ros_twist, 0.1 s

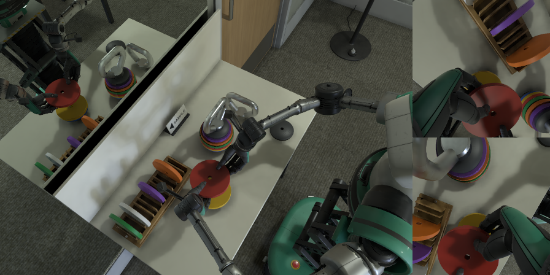R 520 150 162, 30 78 -55, -5 -57 -82, 11, tips 15 36 122, 20 63 125, 4 61 125, -13 59 122, -27 58 109. L 531 251 162, 9 -88 -47, -10 -48 87, 20, tips 15 -31 124, 21 -67 126, 4 -64 126, -12 -63 121, -27 -65 109. Base. Camera 264 560 1240, 29 -39 -87, -84 -55 -4

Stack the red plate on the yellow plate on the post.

right_twist: {linear: {x: -0.013, y: -0.007, z: -0.009}, angular: {x: 0.00, y: 0.00, z: 0.00}}
right_gripper: {position: 0.000}
right_thumb: {thumb_x: 0.000, thumb_y: 0.000, thumb_z: 0.000}
right_index: {index_x: 0.000, index_y: 0.000, index_z: 0.000}
right_middle: {middle_x: 0.000, middle_y: 0.000, middle_z: 0.000}
right_ring: {ring_x: 0.000, ring_y: 0.000, ring_z: 0.000}
right_little: {little_x: 0.000, little_y: 0.000, little_z: 0.000}
left_twist: {linear: {x: -0.013, y: -0.002, z: -0.011}, angular: {x: 0.00, y: 0.00, z: 0.00}}
left_gripper: {position: 0.004}
left_thumb: {thumb_x: 0.000, thumb_y: 0.000, thumb_z: 0.000}
left_index: {index_x: 0.000, index_y: 0.000, index_z: 0.000}
left_middle: {middle_x: 0.000, middle_y: 0.000, middle_z: 0.000}
left_ring: {ring_x: 0.000, ring_y: 0.000, ring_z: 0.000}
left_little: {little_x: 0.000, little_y: 0.000, little_z: 0.000}
cmd_vel: {linear: {x: 0.000, y: 0.000}, angular: {z: 0.00}}
